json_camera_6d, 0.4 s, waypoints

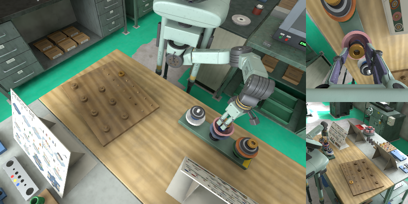R 333 89 743, -5 57 82, -89 35 -29, 49. Base. Camera 835, 5 -57 -82
{"arm": {"position": [0.333, 0.089, 0.743], "rotation": [0.456, 0.745, -0.487, -0.889, 0.352, -0.293], "gripper": 0.049}, "base": [0.000, 0.000, 0.000]}

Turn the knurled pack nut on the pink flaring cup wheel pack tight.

{"arm": {"position": [0.333, 0.089, 0.743], "rotation": [0.966, 0.236, -0.109, -0.256, 0.789, -0.558], "gripper": 0.049}, "base": [0.000, 0.000, 0.000]}
